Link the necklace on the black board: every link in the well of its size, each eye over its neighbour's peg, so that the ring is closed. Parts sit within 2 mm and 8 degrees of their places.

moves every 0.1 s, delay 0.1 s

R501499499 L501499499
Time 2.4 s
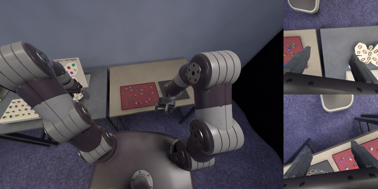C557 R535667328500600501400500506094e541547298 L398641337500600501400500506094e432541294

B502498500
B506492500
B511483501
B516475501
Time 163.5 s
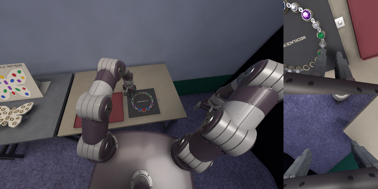C557 R602668323500600500412500548094e577552294 L470687373500600500406500535024e465576330

L444498494500474500500
L441499494500473500500
L441499494499472501500
L441499495499472501500
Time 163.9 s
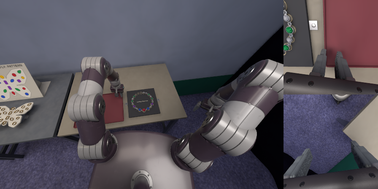C557 R602668323500600500412500548094e577552294 L446686371501600500400501497024e451573329

L441499495500472501500
L442500494500473501500
L441500494500472501500
L441500495500472501500
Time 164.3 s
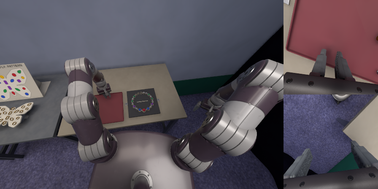C557 R602668323500600500412500548094e578552294 L421686368501600500410501456024e436574328

L440500495500472501500
L440500495500472501500
L443501494500473501500
L448503495500476502500
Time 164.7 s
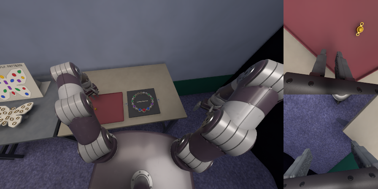C557 R602668323500600500412500548094e578552294 L395687366501600500436501423024e421578325

L455506496500479502500
L467509497500484501500
L478511498500490501500
L489507499500495501500
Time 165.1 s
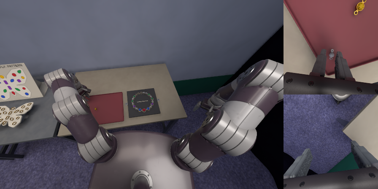C557 R602668323500600500412500548094e578552294 L378690364501600500460500408024e410586323

hold
hold
hold
hold
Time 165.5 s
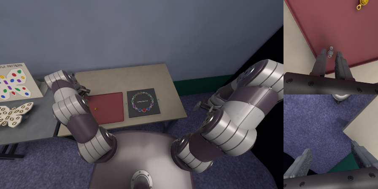C557 R602668323500600500412500548094e578552294 L376691364500600500463500407024e409588323

hold
L501499500
hold
L501499499
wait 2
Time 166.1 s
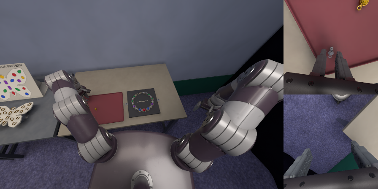C557 R602668323500600500412500548094e578552294 L377691364500600500463500407024e409588323

L499504499
L499508499
L499509499
L500508499
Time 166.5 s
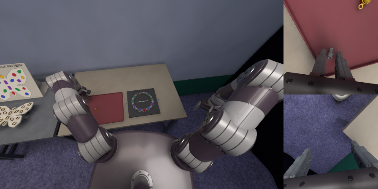C557 R602668323500600500412500548094e578552294 L376694364500600500463500407024e408590324

L500505499
L501502499500501500500
hold
hold
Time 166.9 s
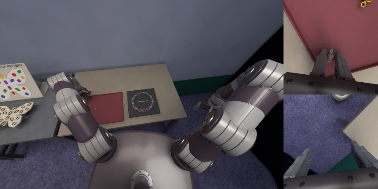C557 R602668323500600500412500548094e578552294 L376696364500600500462500407024e408592324

L500499499500500500487
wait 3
L500499499500500500497
L500499499500500500497
hold
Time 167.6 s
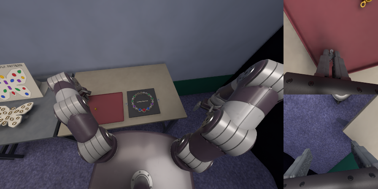C557 R602668323500600500412500548094e578552294 L376696364500600500462500408013e408592324

hold
L501491500
L502483500501499500500
L508481500500497500500
L517482501500495500496
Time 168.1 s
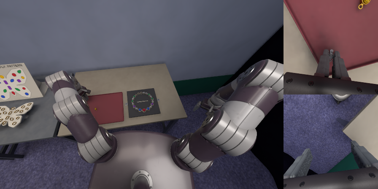C557 R602668323500600500412500548094e578552294 L377692364500600500463500407013e409589324

L530487503500492500500
L542491504500488500500
L552494505500485500500
L558495507500483500500
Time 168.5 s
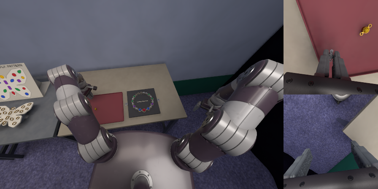C557 R602668323500600500412500548094e578552294 L392687367499600500477500403013e416581324

L560497507500483499500
L561499507500483499500
L561499507500482499500
L561500507500482499500
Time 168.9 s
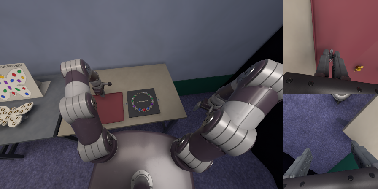C557 R602668323500600500412500548094e577552294 L418686370499600500504500400013e431576328

L561499507500482499500
L560500507500482499500
L560500507500482500500
L560499507500483500500
